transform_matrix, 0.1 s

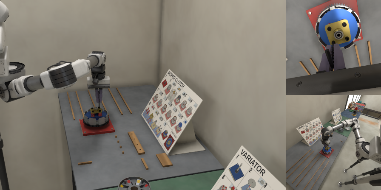R 645 44 146, 0 0 -100, -99 12 0, 4. Base. Camera 347 -1602 903, 28 87 -40, 95 -30 3
matrix: -0.123 -0.992 -0.003 0.645 -0.992 0.123 -0.001 0.044 0.001 0.003 -1.000 0.146; gripper: 0.004
base: 0.000 0.000 0.000

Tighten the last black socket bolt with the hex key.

matrix: -0.144 -0.990 -0.004 0.645 -0.990 0.144 0.000 0.044 0.000 0.004 -1.000 0.146; gripper: 0.000
